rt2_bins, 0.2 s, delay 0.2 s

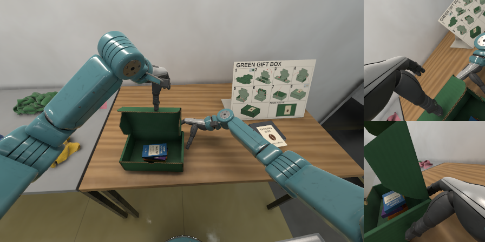R 532 -57 833, -41 70 -59, 85 53 5, 96, tips 15 -12 123, 22 105 124, 4 106 126. L 557 -3 1055, 9 -5 -99, -91 40 -10, 93, tips 15 7 124, 21 -101 125, 4 -101 125. Base. Head -8 47. Camera 148 -12 1360, 67 -10 -73, -15 -99 0

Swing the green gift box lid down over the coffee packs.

0 128 129 128 128 128 128 0 128 128 128 128 128 128 128 128 128 104 132 110 120 124 124 7 128 128 128 128 128 128 128 128 128 128 128 128 128 128
